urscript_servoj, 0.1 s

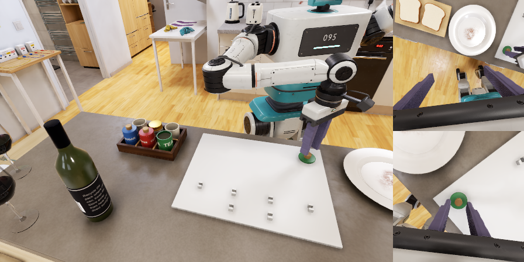R joints 84 41 -80 113 -92 98 51, 412 -156 978, 0 0 -100, 34 -94 0, 40. L joints 142 26 -113 86 -45 97 -127, 421 131 1235, 0 0 -100, 0 -100 0, 128. Torso joints 395. Base. Camera 866 -566 1445, -79 9 -60, 14 99 -5
servoj([1.4705, 0.7191, -1.3946, 1.9644, -1.6010, 1.7022, 0.8865]) # right
rq_move(176) # right
servoj([2.4807, 0.4509, -1.9713, 1.4970, -0.7833, 1.7003, -2.2126]) # left
rq_move(0) # left
set_torso([0.395])
set_base([0.000, 0.000, 0.0000])

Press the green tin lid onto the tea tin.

servoj([1.4431, 0.7214, -1.4109, 1.9665, -1.6329, 1.6771, 0.8835]) # right
set_base([0.000, 0.000, 0.0003])
